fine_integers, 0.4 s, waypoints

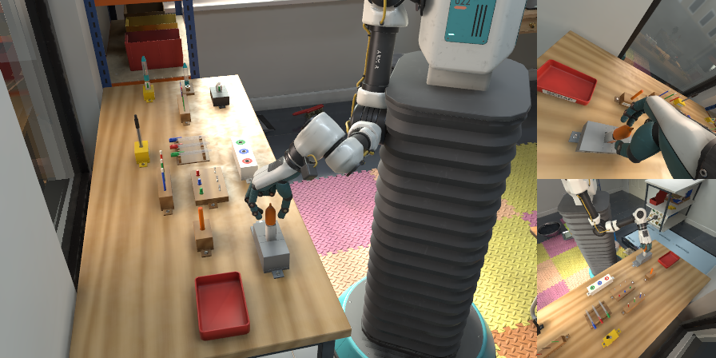R 414 -363 124, 1 1 -100, 27 -96 -1, 33, tips 15 22 124, 24 71 125, 7 70 125, -10 40 66, -22 39 59. Base. Camera 1201 -44 804, -76 -31 -57, -37 93 -1
41437,-36316,12435,-31053,-4197,-161,3309,1525,2248,12425,2397,7067,12530,664,7047,12496,-993,3989,6552,-2163,3921,5912,0,0,0

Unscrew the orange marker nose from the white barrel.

41516,-36210,12465,-31104,4949,-15,1857,1534,3026,12425,2399,6167,12534,663,6327,12498,-995,3993,6567,-2099,3897,5833,5,1,4
